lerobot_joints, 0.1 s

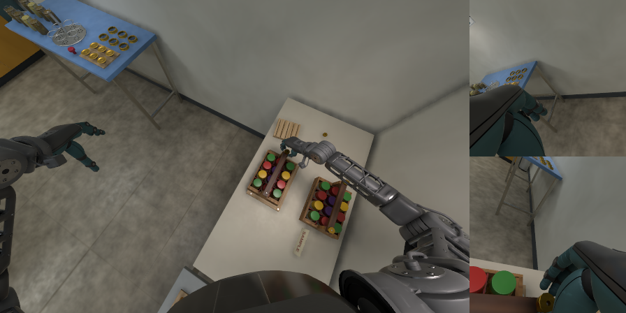R joints -1 57 -27 103 45 -37 7, 463 -332 957, 1 -1 -100, 92 38 0, 29, tips 15 24 124, 24 69 125, 7 69 126, -10 40 66. L joints 8 61 8 130 56 -89 31, 461 363 1290, 0 0 -100, -100 0 0, 96, tips 15 12 123, 21 -106 124, 4 -106 125, -13 -107 122. Torso joints 585. Base. Camera 213 -10 1722, 33 -6 -94, -18 -98 0
{"right_j1.pos": -1.4, "right_j2.pos": 56.5, "right_j3.pos": -27.2, "right_j4.pos": 102.6, "right_j5.pos": 44.8, "right_j6.pos": -37.2, "right_j7.pos": 6.6, "right_grip.pos": 31, "right_thumb_x.pos": 14.6, "right_thumb_y.pos": 24.5, "right_thumb_z.pos": 124.2, "right_index_x.pos": 23.5, "right_index_y.pos": 69.0, "right_index_z.pos": 125.3, "right_middle_x.pos": 6.7, "right_middle_y.pos": 68.7, "right_middle_z.pos": 125.5, "right_ring_x.pos": -10.1, "right_ring_y.pos": 40.4, "right_ring_z.pos": 65.6, "left_j1.pos": 8.0, "left_j2.pos": 61.5, "left_j3.pos": 8.3, "left_j4.pos": 129.8, "left_j5.pos": 56.3, "left_j6.pos": -89.2, "left_j7.pos": 30.7, "left_grip.pos": 100, "left_thumb_x.pos": 15.1, "left_thumb_y.pos": 12.0, "left_thumb_z.pos": 123.1, "left_index_x.pos": 21.1, "left_index_y.pos": -105.7, "left_index_z.pos": 124.2, "left_middle_x.pos": 4.0, "left_middle_y.pos": -106.2, "left_middle_z.pos": 125.3, "left_ring_x.pos": -12.5, "left_ring_y.pos": -106.9, "left_ring_z.pos": 121.5, "t1.pos": 584.9, "forward.pos": 0.0, "left.pos": 0.0, "turn_left.pos": 0.0}

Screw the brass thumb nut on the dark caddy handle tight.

{"right_j1.pos": 7.8, "right_j2.pos": 61.5, "right_j3.pos": -36.9, "right_j4.pos": 97.0, "right_j5.pos": 71.8, "right_j6.pos": -33.6, "right_j7.pos": -24.4, "right_grip.pos": 30, "right_thumb_x.pos": 14.5, "right_thumb_y.pos": 24.6, "right_thumb_z.pos": 124.2, "right_index_x.pos": 23.4, "right_index_y.pos": 68.3, "right_index_z.pos": 125.2, "right_middle_x.pos": 6.7, "right_middle_y.pos": 68.7, "right_middle_z.pos": 125.6, "right_ring_x.pos": -10.1, "right_ring_y.pos": 39.8, "right_ring_z.pos": 65.8, "left_j1.pos": 7.9, "left_j2.pos": 61.5, "left_j3.pos": 8.4, "left_j4.pos": 129.9, "left_j5.pos": 56.2, "left_j6.pos": -89.1, "left_j7.pos": 30.7, "left_grip.pos": 100, "left_thumb_x.pos": 15.1, "left_thumb_y.pos": 12.0, "left_thumb_z.pos": 123.1, "left_index_x.pos": 21.1, "left_index_y.pos": -105.7, "left_index_z.pos": 124.2, "left_middle_x.pos": 4.0, "left_middle_y.pos": -106.2, "left_middle_z.pos": 125.3, "left_ring_x.pos": -12.5, "left_ring_y.pos": -106.9, "left_ring_z.pos": 121.5, "t1.pos": 585.6, "forward.pos": 0.1, "left.pos": -0.1, "turn_left.pos": 0.0}
